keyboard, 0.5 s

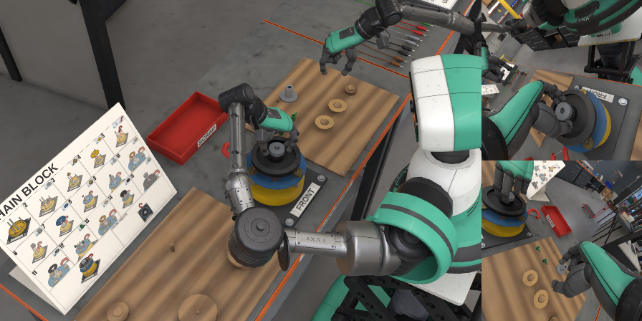R 258 958 1103, -1 100 1, -100 -1 6, 23, tips 15 20 124, 16 73 126, 6 43 75, -10 40 66, -21 39 60. L 91 1006 865, -1 100 0, -94 -1 -34, 44, tips 15 -18 125, 24 -76 126, 6 -76 126, -10 -40 66, -21 -40 59. Base. Camera 2048, 0 77 63, 100 0 0

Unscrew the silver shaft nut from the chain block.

R> x1 L> d1 r1 w1 e47
